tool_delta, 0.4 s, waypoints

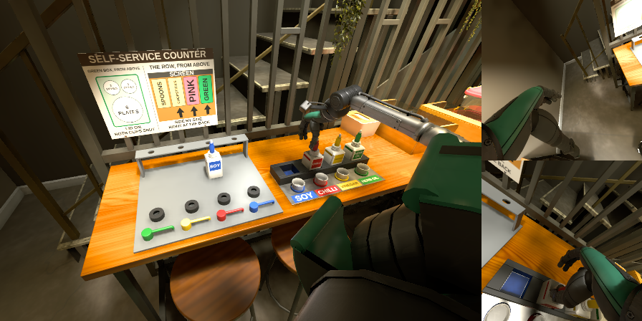R 242 381 640, 0 100 2, -20 -2 98, 45, tips 15 17 124, 24 77 125, 6 77 125, -10 39 63, -22 39 57. L -492 -13 -126, 0 100 0, 71 0 -71, 96, tips 15 12 123, 21 -106 124, 4 -106 125, -13 -107 122, -28 -104 102. Base. Head -45 36. Camera 525, 0 59 81, 100 -1 0

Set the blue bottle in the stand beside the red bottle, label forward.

R643544493500500498501t500499500i500501500m500500500r500501502l501500502 L500499500 B500500500
